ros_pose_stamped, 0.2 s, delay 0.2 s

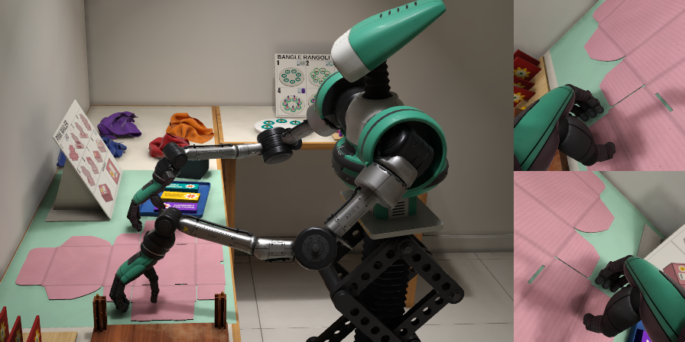R 595 -260 820, -15 2 -99, 99 -8 -15, 50, tips 15 14 124, 21 79 126, 4 79 125, -12 80 122, -27 82 109. L 631 160 820, -16 1 -99, -98 10 16, 50, tips 15 -15 124, 21 -79 125, 4 -80 125, -12 -80 122, -27 -82 109. Base. Camera 627 1631 1688, -17 -92 -35, -99 17 3
right_pose: {position: {x: 0.5950, y: -0.2599, z: 0.8196}, orientation: {x: -0.733, y: -0.675, z: 0.050, w: 0.057}}
right_gripper: {position: 0.0501}
right_thumb: {thumb_x: 0.0153, thumb_y: 0.0142, thumb_z: 0.1243}
right_index: {index_x: 0.0208, index_y: 0.0793, index_z: 0.1255}
right_middle: {middle_x: 0.0041, middle_y: 0.0794, middle_z: 0.1250}
right_ring: {ring_x: -0.0124, ring_y: 0.0803, ring_z: 0.1217}
right_little: {little_x: -0.0273, little_y: 0.0818, little_z: 0.1094}
left_pose: {position: {x: 0.6314, y: 0.1599, z: 0.8197}, orientation: {x: 0.670, y: -0.738, z: -0.057, w: 0.055}}
left_gripper: {position: 0.0498}
left_thumb: {thumb_x: 0.0153, thumb_y: -0.0146, thumb_z: 0.1243}
left_index: {index_x: 0.0209, index_y: -0.0792, index_z: 0.1255}
left_middle: {middle_x: 0.0041, middle_y: -0.0797, middle_z: 0.1251}
left_ring: {ring_x: -0.0124, ring_y: -0.0800, ring_z: 0.1216}
left_little: {little_x: -0.0274, little_y: -0.0817, little_z: 0.1094}
base: {forward: 0.0000, left: 0.0000, turn_left: 0.000}

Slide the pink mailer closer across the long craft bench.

right_pose: {position: {x: 0.5881, y: -0.2594, z: 0.8179}, orientation: {x: -0.733, y: -0.675, z: 0.051, w: 0.057}}
right_gripper: {position: 0.0508}
right_thumb: {thumb_x: 0.0154, thumb_y: 0.0141, thumb_z: 0.1243}
right_index: {index_x: 0.0209, index_y: 0.0795, index_z: 0.1256}
right_middle: {middle_x: 0.0041, middle_y: 0.0800, middle_z: 0.1253}
right_ring: {ring_x: -0.0124, ring_y: 0.0804, ring_z: 0.1216}
right_little: {little_x: -0.0271, little_y: 0.0822, little_z: 0.1087}
left_pose: {position: {x: 0.6236, y: 0.1606, z: 0.8181}, orientation: {x: 0.670, y: -0.738, z: -0.058, w: 0.056}}
left_gripper: {position: 0.0504}
left_thumb: {thumb_x: 0.0154, thumb_y: -0.0146, thumb_z: 0.1243}
left_index: {index_x: 0.0209, index_y: -0.0795, index_z: 0.1256}
left_middle: {middle_x: 0.0041, middle_y: -0.0799, middle_z: 0.1253}
left_ring: {ring_x: -0.0124, ring_y: -0.0805, ring_z: 0.1216}
left_little: {little_x: -0.0273, little_y: -0.0816, little_z: 0.1094}
base: {forward: 0.0002, left: 0.0002, turn_left: 0.000}
